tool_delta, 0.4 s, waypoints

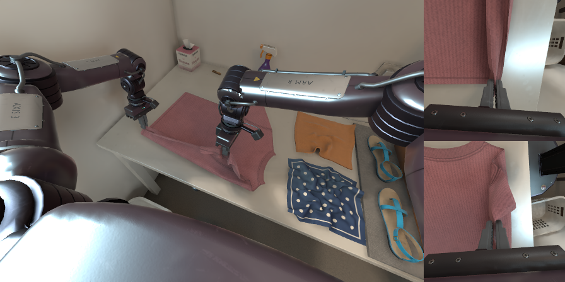R 54 508 315, -5 99 -10, -49 -11 -87, 5. L -314 565 491, -9 98 -16, -48 -18 -86, 3. Base. Head 20 54. Camera 628, 0 81 58, 100 0 0

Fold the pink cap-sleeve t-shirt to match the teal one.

R500459510501499500502 L500483502496499500497 B500500500
